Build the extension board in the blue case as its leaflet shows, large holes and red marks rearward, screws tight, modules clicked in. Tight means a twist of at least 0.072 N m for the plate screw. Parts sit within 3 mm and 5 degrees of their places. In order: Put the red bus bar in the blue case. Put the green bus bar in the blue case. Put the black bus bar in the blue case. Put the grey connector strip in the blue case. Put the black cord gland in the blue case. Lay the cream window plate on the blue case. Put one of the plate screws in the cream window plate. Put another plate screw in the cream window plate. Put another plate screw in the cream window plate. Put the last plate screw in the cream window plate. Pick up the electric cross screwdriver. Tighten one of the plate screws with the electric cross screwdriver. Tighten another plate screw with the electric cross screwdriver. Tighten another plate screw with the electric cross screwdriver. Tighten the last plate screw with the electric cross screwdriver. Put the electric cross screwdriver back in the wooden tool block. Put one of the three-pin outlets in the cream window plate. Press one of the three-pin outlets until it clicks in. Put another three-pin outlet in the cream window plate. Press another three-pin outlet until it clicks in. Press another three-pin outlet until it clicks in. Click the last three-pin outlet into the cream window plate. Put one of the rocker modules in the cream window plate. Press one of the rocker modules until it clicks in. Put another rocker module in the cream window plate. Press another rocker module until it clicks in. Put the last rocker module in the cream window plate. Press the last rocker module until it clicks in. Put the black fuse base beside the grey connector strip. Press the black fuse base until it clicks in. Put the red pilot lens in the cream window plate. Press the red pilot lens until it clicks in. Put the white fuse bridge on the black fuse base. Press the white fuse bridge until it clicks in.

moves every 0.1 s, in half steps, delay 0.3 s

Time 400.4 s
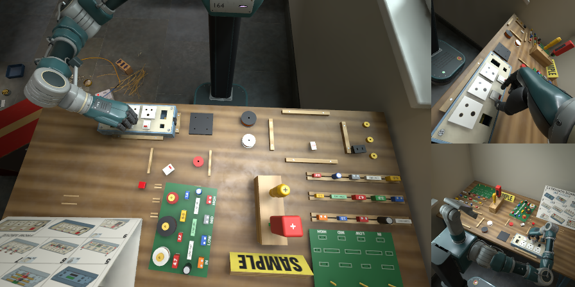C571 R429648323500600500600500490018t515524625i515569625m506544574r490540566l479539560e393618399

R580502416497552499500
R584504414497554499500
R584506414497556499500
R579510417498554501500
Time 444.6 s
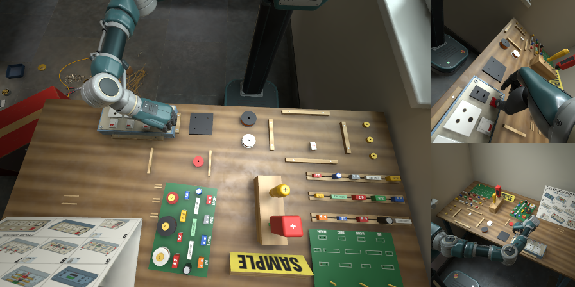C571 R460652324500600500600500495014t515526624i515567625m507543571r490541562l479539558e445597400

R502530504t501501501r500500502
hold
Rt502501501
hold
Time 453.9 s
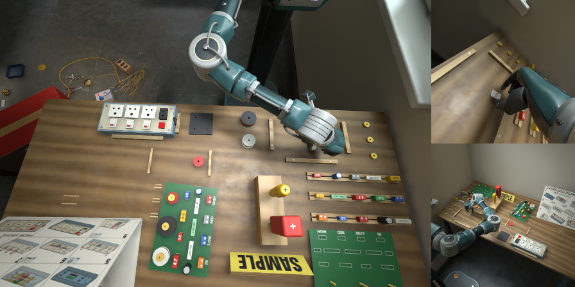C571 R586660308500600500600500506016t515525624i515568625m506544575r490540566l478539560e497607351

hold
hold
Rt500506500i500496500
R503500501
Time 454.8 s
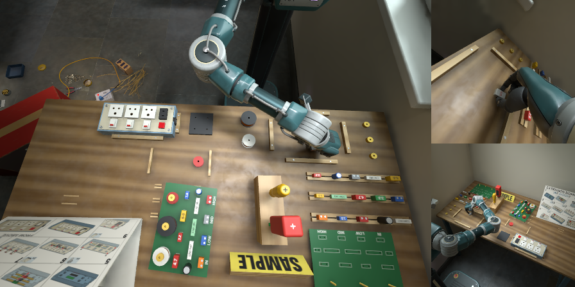C571 R586662308500600500600500506007t515532625i515564625m506544574r490540566l478539560e497609352

Rt501509497i502491497m500500497r500500498l501500498
Rt502516494i503485494r500500497l501500497
Rt502517494i503484495m500500497
Ri502484495m500500497r500500497l501500497
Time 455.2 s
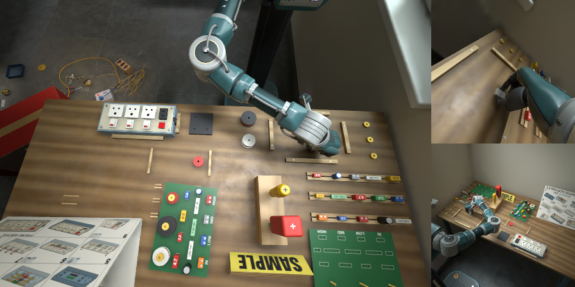C571 R586662308500600500600500506005t515533625i515562625m506544574r490540566l479539560e497609352

Rm500500497r500500497
Ri502484494m500500497l501500498
Rm500500497r500500497l500500498
hold
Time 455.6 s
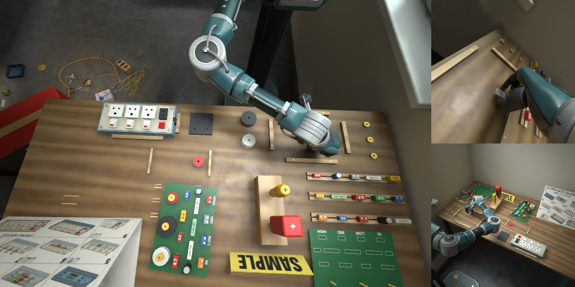C571 R586662308500600500600500506004t515534624i516562625m506544570r490540562l479539556e497609352

R502490504m500500497r500501497l500500498
R499472503e496482497
R487460505m500500497r500501498l500501498e484474499
R464462509500502500500
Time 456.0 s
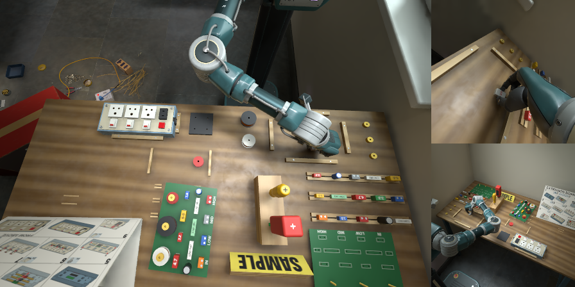C571 R586662308500600500600500506004t515534624i516561625m506544567r490540559l479539554e497609352

R436468515
R411466519500504500500m500501498r499501499l500501499
R393470524500504500500
R385472525500504500500e411482555
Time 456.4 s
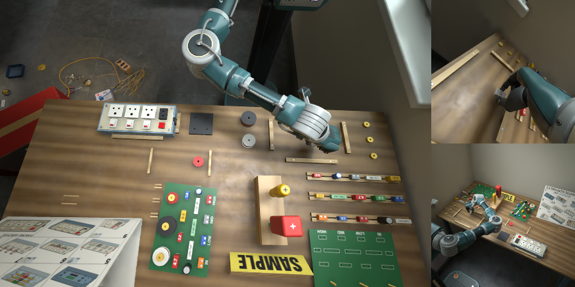C571 R579654310500600500600500505004t515534624i516561625m506544564r491541557l479540552e489604354

R380476525502504499500r500502499l500501499e413482563
R379478524e418486569
R379486526500504500500e427490571
R377490527
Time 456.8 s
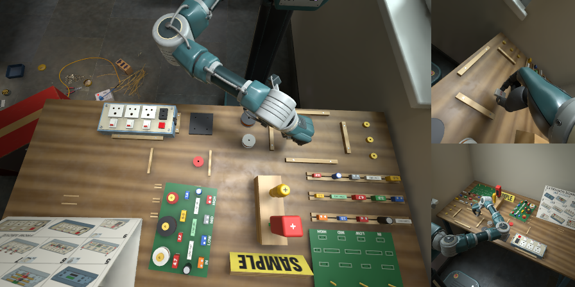C571 R551648315501600500600499501004t515534624i516561625m506545562r490543556l478542551e470601365

R377490527500504500500
R377492527
R379492526503504501500
R378494525503504501500e461482569
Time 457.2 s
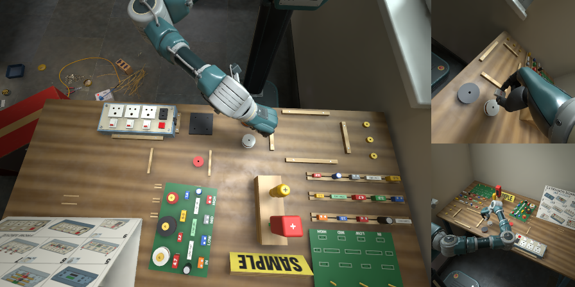C571 R525646321502600499600498499004t515534624i516561625m506545562r490543556l478542550e455599382

R378492525500504500500e466480569
R377492527500504500500e472482564
R378494529
R377496527501504502500
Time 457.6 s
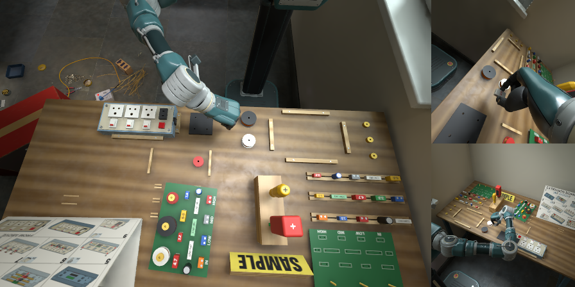C571 R503644325503600499600497496004t515534624i516561625m506545562r490543556l478542550e446596397

R379498526500504500500
R380500525500504500500
R393500524
R412500521503502501500
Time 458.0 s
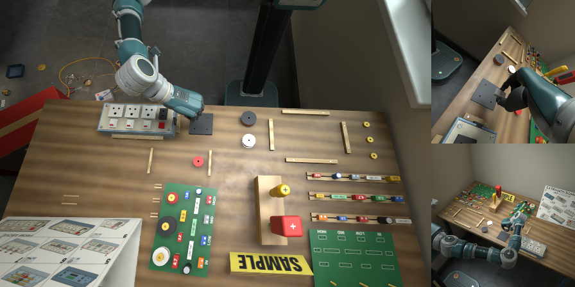C571 R473644331504600499600496493004t515534624i516561625m506545562r490543556l478542550e443593409

R440506515503502501500
R466520508
R487522505
R497514504
